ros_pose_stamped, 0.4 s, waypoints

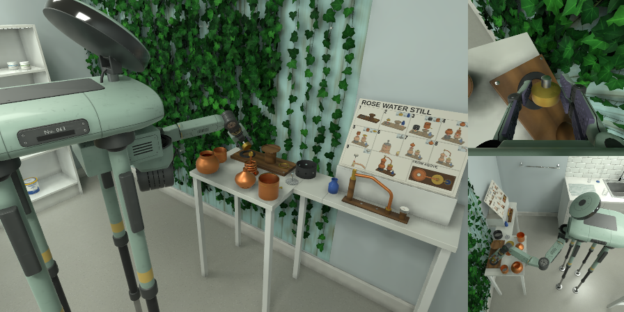R 860 338 82, 60 26 -76, 80 -30 52, 50. Base. Camera -50 -824 724, 52 73 -44, 81 -59 -2
pose: {position: {x: 0.8602, y: 0.3376, z: 0.0823}, orientation: {x: 0.734, y: 0.583, z: 0.337, w: 0.090}}
gripper: {position: 0.0504}
base: {forward: 0.0000, left: 0.0000, turn_left: 0.000}

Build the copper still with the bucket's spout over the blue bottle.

pose: {position: {x: 0.8628, y: 0.3355, z: 0.0822}, orientation: {x: 0.785, y: 0.468, z: 0.405, w: 0.039}}
gripper: {position: 0.0420}
base: {forward: 0.0000, left: 0.0003, turn_left: 0.000}
